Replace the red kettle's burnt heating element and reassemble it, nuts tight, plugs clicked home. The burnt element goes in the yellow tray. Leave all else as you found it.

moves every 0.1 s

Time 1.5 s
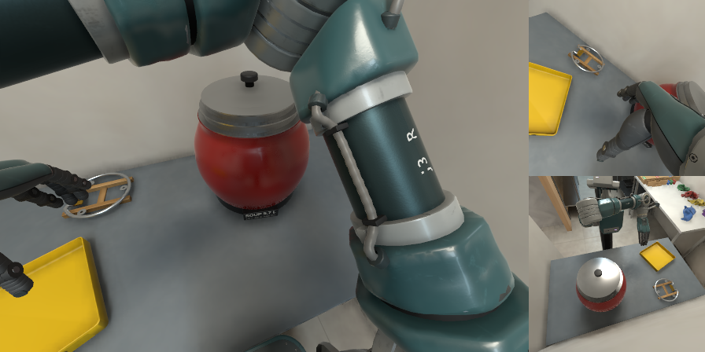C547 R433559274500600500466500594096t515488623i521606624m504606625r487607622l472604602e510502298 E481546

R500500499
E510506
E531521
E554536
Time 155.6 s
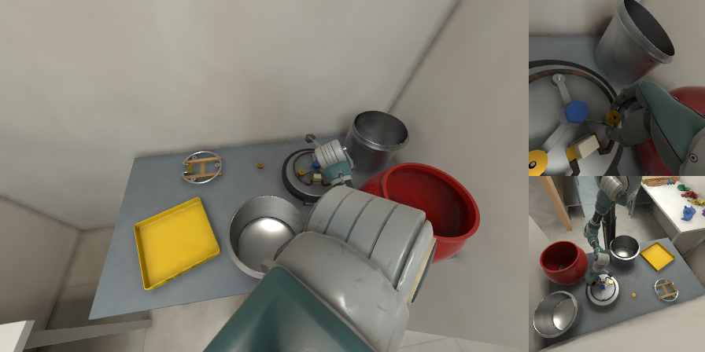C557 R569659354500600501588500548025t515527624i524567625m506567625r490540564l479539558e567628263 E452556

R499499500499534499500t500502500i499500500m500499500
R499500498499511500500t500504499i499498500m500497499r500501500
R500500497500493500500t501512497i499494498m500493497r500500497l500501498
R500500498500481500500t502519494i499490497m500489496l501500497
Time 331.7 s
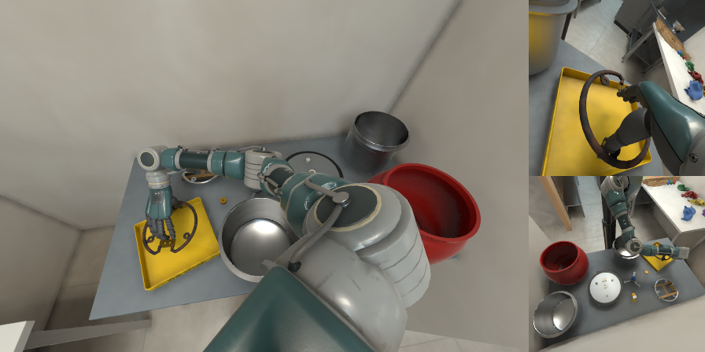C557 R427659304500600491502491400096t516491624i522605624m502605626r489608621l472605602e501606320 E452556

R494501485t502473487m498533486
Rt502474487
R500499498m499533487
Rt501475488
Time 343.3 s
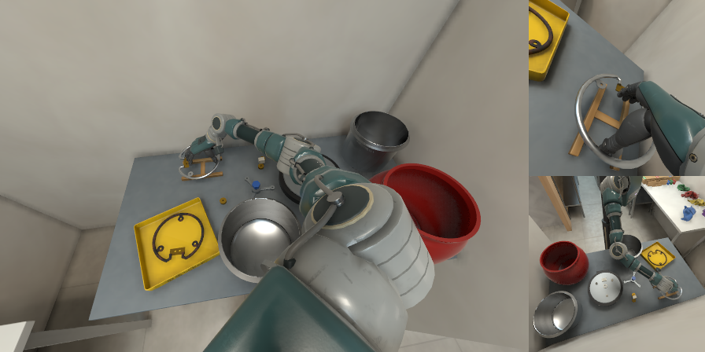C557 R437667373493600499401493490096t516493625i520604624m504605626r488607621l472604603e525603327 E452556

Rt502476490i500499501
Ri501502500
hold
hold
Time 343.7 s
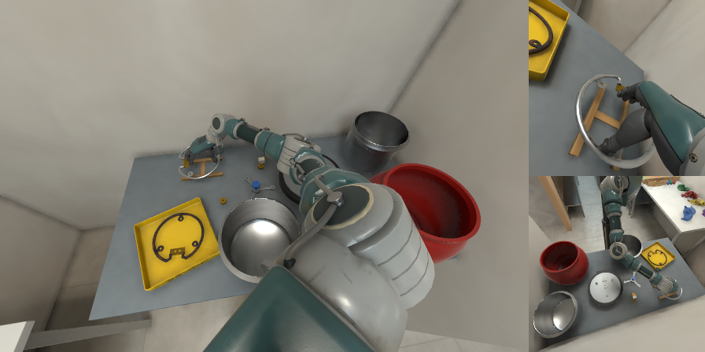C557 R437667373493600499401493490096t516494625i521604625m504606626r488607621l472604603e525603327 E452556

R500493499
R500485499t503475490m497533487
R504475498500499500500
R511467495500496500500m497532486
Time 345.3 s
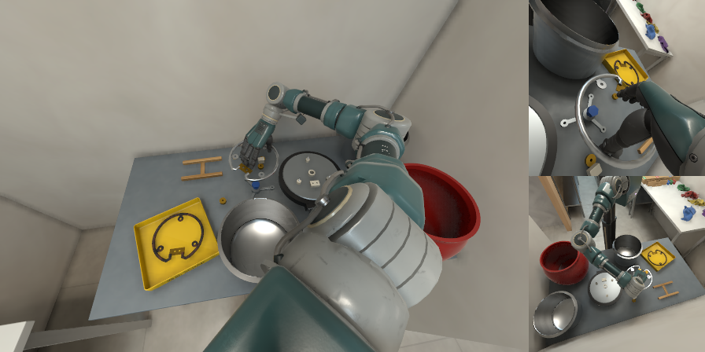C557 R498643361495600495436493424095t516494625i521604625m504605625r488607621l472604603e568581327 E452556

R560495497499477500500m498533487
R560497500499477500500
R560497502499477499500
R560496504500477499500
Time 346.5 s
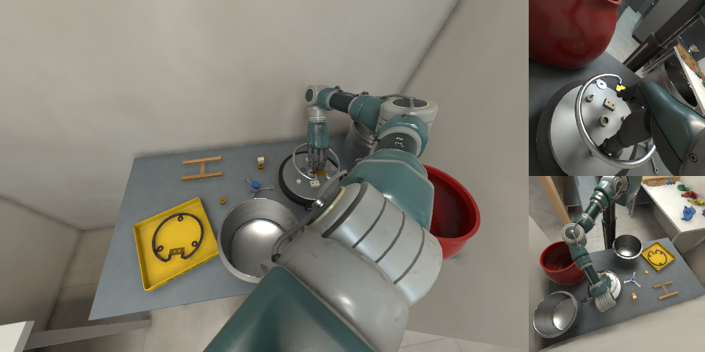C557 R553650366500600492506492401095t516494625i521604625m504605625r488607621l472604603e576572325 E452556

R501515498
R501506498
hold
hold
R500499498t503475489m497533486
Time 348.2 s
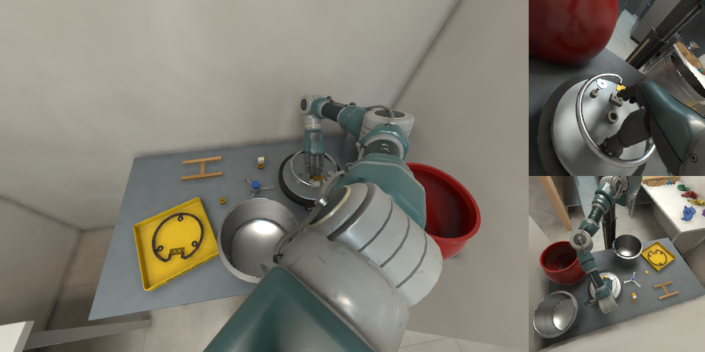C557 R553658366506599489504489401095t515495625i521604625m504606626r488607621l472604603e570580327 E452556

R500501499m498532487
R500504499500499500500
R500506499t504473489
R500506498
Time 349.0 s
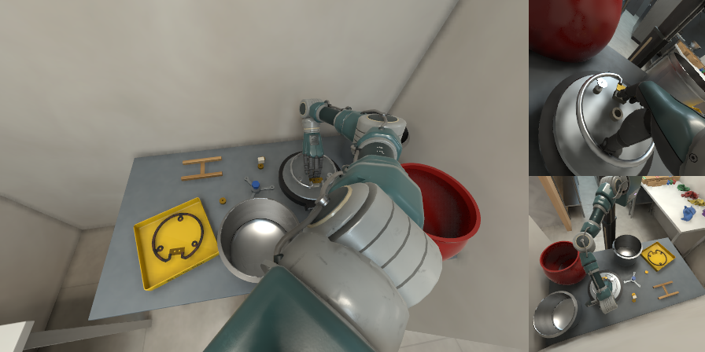C557 R553663366506599489505489401096t516493625i521604625m504606626r488607621l472604603e567584327 E452556

Rm498531487
Rt503476490
hold
Rt502477490
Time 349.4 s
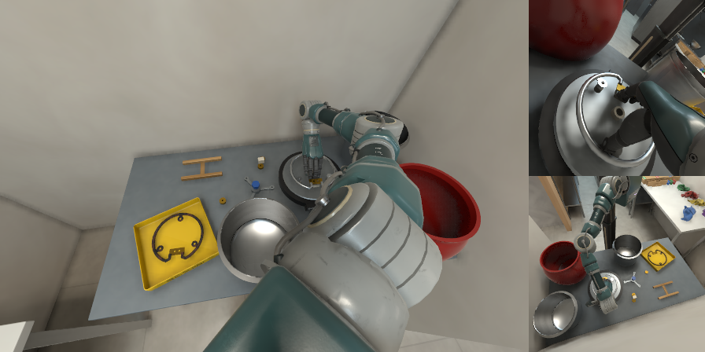C557 R553664366506599489505489401096t516495625i521604625m504606626r488607621l472604603e567584327 E452556

Rt502476490
Rt500490496i500497500m499514495r500496500l500498501
R500499497501500500500t500499499i500492501m500497500r500491500l500494503
R501500497502500499500t499502499i500490500m500489500r500487500l500491504
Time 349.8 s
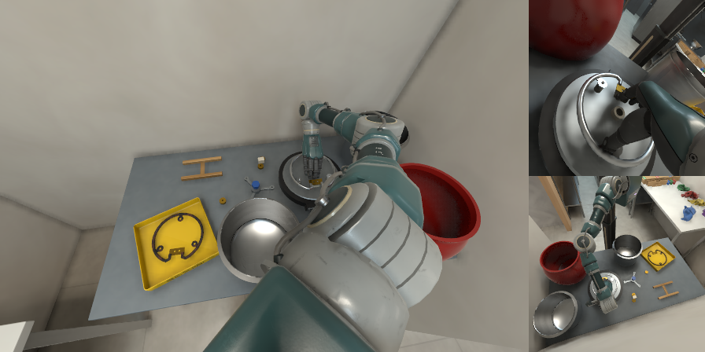C557 R553664366506599489505489401094t516493624i521598627m504606625r488602621l472599605e567584327 E452556

R501500497t499503500m500487501r500494500
R501501497502500499500i500498498m500489500r500495500
R501501496
R501501496502500500500t500505501i500496500
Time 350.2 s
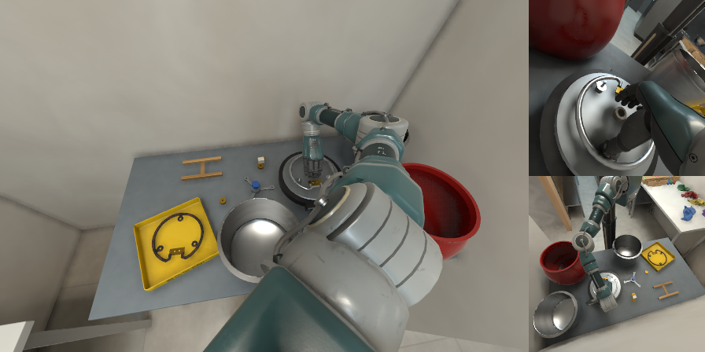C557 R553665365507599492505492400081t515497625i521592625m504592625r488593621l473590609e569583326 E452556

R501501497502500500500t501529501i500484500m500492500
R501501497t502549495i499475499m500486499
R501501497502500499500t503547490i499478498m500487499
R501500497t499478498i500516500m500506500
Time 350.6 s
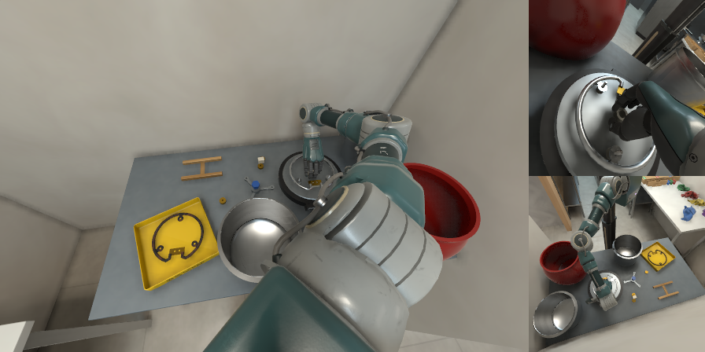C557 R554665365508600494505494400017t517544620i520568625m504585625r488593621l473590609e570583326 E452556

Rm500510500
R500500499m500511500
Rm500503500
Rm500499500
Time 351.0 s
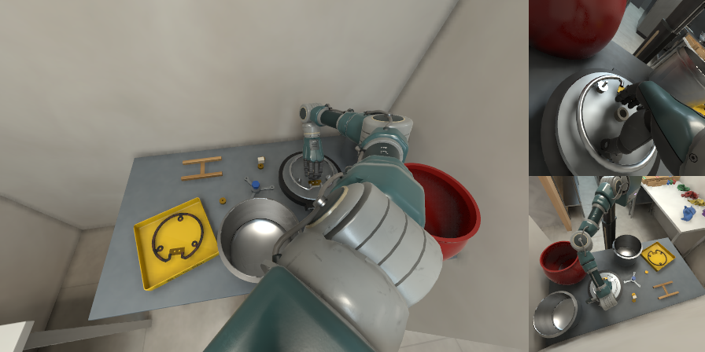C557 R554666365508600495505494400076t515502624i521592626m504594625r488593621l473590609e570582325 E452556

Rt500498500
Rm500498500
R500495498m500499500
R500488498
R500479498
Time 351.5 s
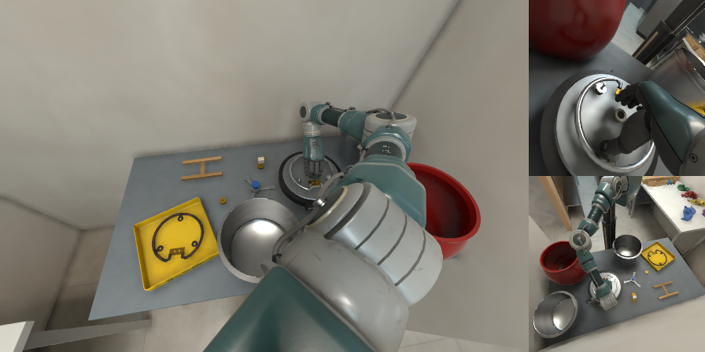C557 R554663365508600495505494400077t515501624i521592626m504593625r488593621l473591609e571581325 E452556

R500471498
R500470498
R500475498
R500483499
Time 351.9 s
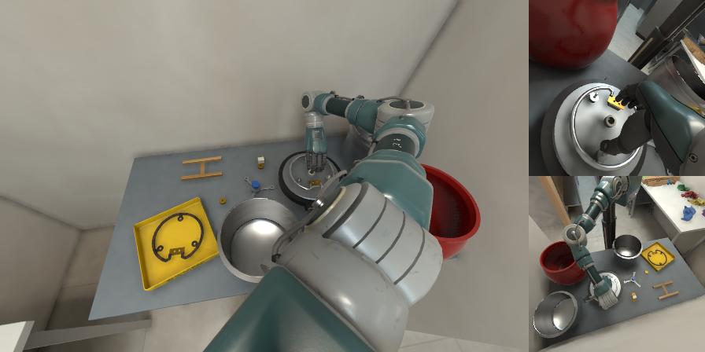C557 R554652365508600495505494400077t515501624i521592626m504593625r488593621l473591609e575574326 E452556

R500491499
hold
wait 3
Rt500497500i501504500m500502500r499492500l500502499
Rt500492500i502509500m501507500r500468491l502484502
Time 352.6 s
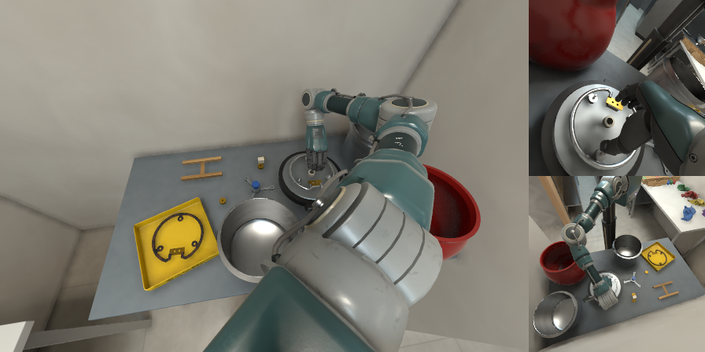C557 R554651365508600495505494400077t515501624i521593626m504593625r488593621l473591609e576572325 E452556

Rt500489499i502509499m502511500r502451467l505457490
Rt500490499i502508499m502511500r503460451l506449464
Ri501505499r502481461l504469453
Rl501493465
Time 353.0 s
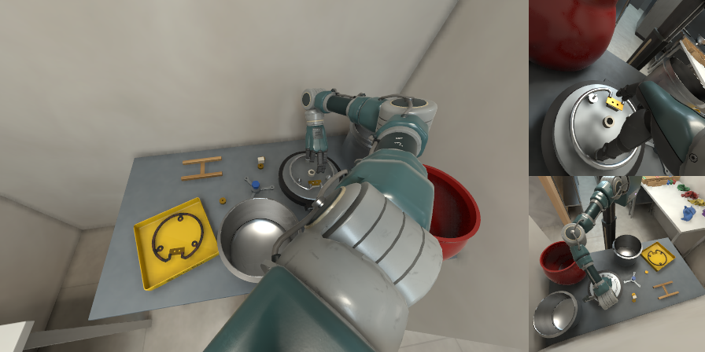C557 R554651365508600495505494400096t515488623i523605624m506605625r490540575l479536576e576572325 E452556

Rl499503485
Rr500500498l500502495
R495498500500503500500t500511502i500495501m500494500r500501496l500500497
R486495503501510500500t500516502i500489501m500489500
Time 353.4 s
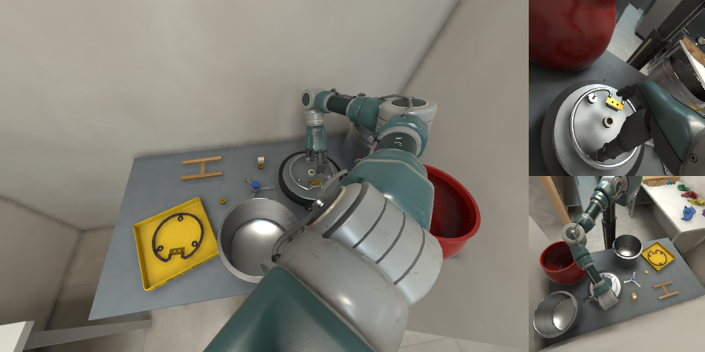C557 R553651365508600494503494400096t515490623i523604625m506605625r490540569l479539560e575573326 E452556

R472493507501520501500t500515501i500488501m500488500
R459493510501532501500t500510500i500492499m500488500r500500499
R450495511502540501500t500509499i500492499m500488500
R446499510502545500500t500512500i500490500m500488500
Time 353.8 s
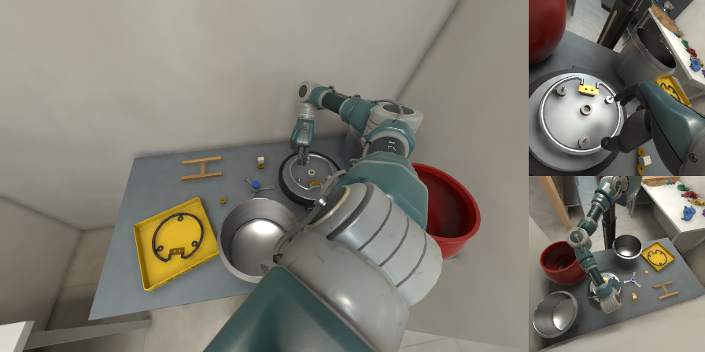C557 R538649369505600493464496407067t515507625i523590625m506588625r490540566l478539559e571578327 E452556

R445503508502548500500t500513500i500489500m500488500e500505498
R445506506502550501500t500510500i500488500m500488500
R446506505503550501500t500502500i500490500m500495500
R447507505503549500500t500502500i500495500m500496500
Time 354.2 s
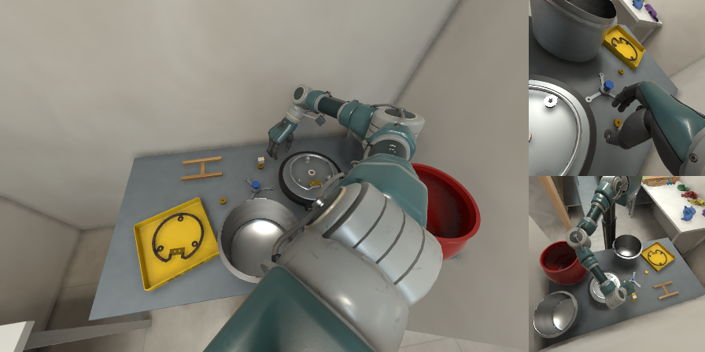C557 R515651373501600493413498451041t515519624i523575626m506574625r490540566l478539559e574579325 E452556

R451508506503549500500t501503499m500497499
R457510507503550500500t502520496i500491498m500489497r500500498l501501499
R468510506503545500500t500502500i500498500m500499500r500500499l501500500e505487501
R480508505503536500500t499496501
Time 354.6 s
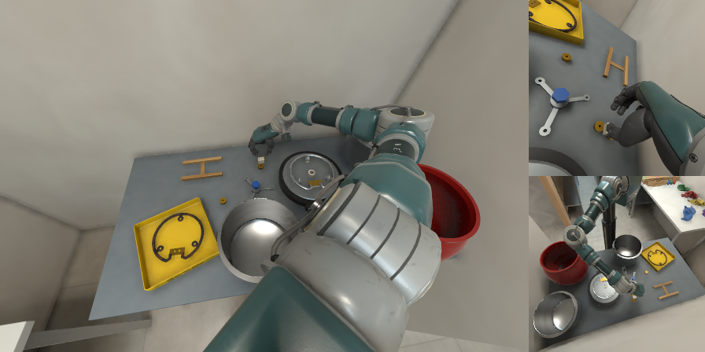C557 R498655376499600496401500516023t516530623i523569625m506568624r490540565l479539559e577576324 E452556

R488507505503530500500r500500501l500500501
R491507503502528500500
R494508503501528500500e499507498
R497509503501529500500e500517494
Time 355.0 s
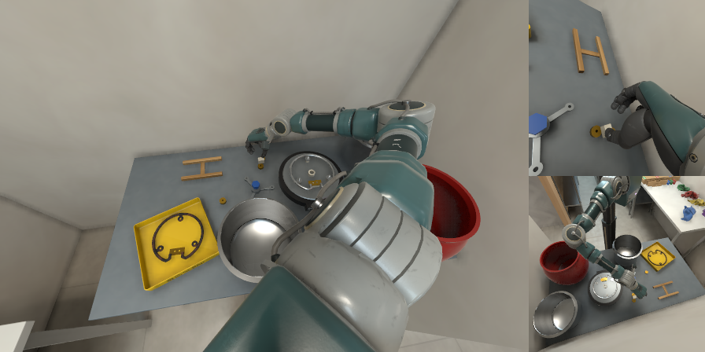C557 R494658379499600498416500553035t515522624i523572626m506572625r490540566l479539560e576574324 E452556

R499511503501530500500e500531488
R503512506501534499500e497541484
R509514509501540499500e492546482
R511514509501539499500
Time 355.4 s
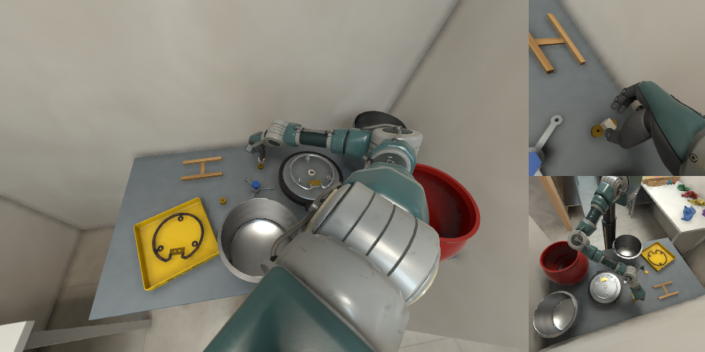C557 R495663381499600499449500586035t515522624i523572626m506572625r490540566l479539560e575589319 E452556

R509511507501532499500
R505506504501520499500
R502502501501509499500
hold
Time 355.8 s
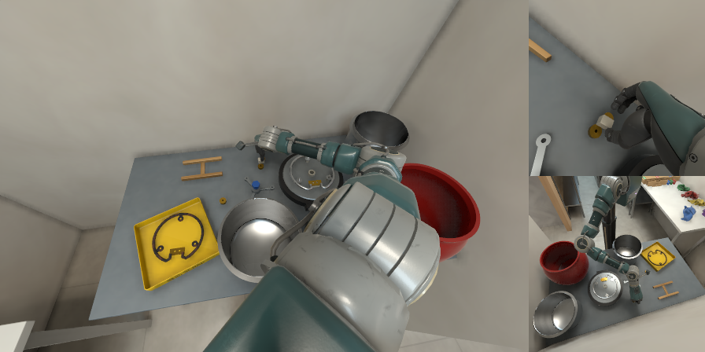C557 R498667384499600500479500598035t515522624i523572626m506572625r490540566l479539560e572598315 E452556

hold
R500500499t500501500m500499500
R500505499
R500511498500501500500
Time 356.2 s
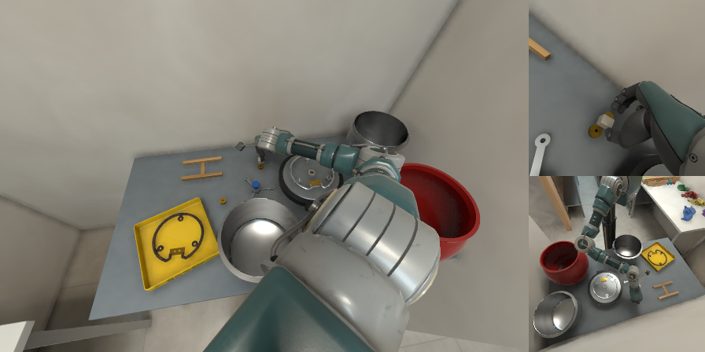C557 R498668384500600500479500598034t515522624i523572626m506571625r490540566l479539560e571599315 E452556

R501514498
R500514498500501500500
R500513499
R500511499
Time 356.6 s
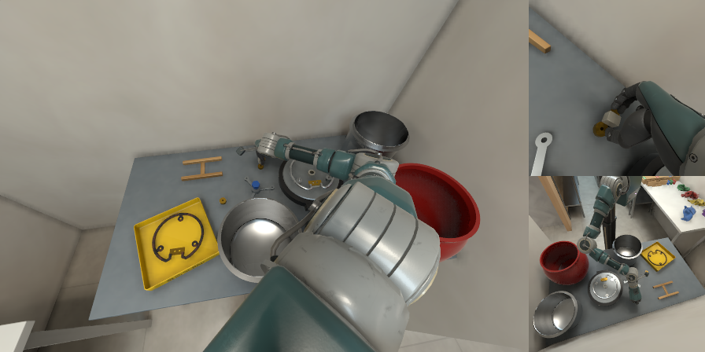C557 R498674384500600500480500598034t515522624i523572626m506571625r490540566l479539560e569602314 E452556

R500506499
hold
hold
Rt500503500i500497500m500498500
Rt500508500i500491500m500492500
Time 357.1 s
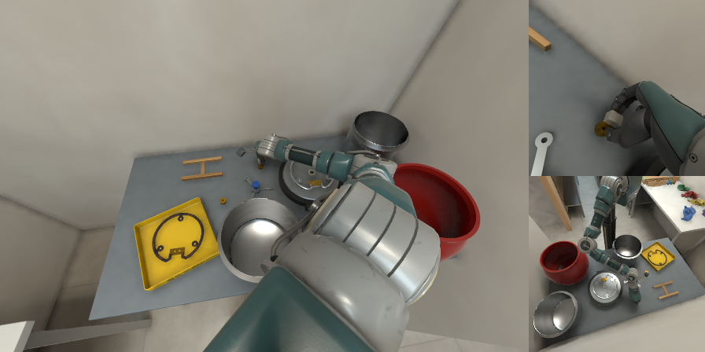C557 R498675384500600500480500598033t515523624i523571626m506571625r490540566l479539560e569603313 E452556

Rt500512500i500487500m500489500
Rt500509500i500491500
Rt501506499i500497499m500498499r500500499l500500499
Rt502514495i499495497m500496497r500500497l500500498
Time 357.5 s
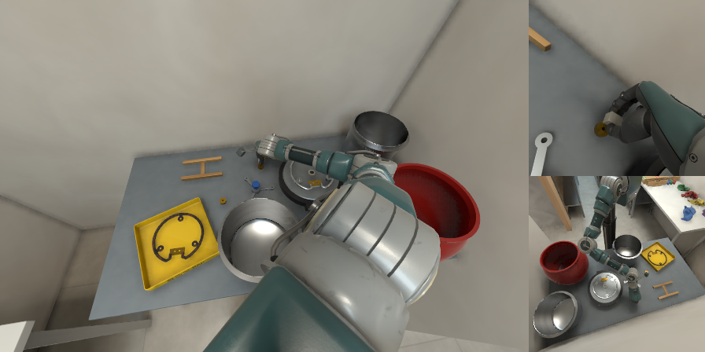C557 R498675384500600500480500598017t515530625i524562626m506562626r490540566l479539559e569603313 E452556

Rt503522492i499491496m500492496l501500497
Ri498489496m500491496r500500497
Rt502520493i498487496m500489496r500500497l501501497
Rm499489496r500500497
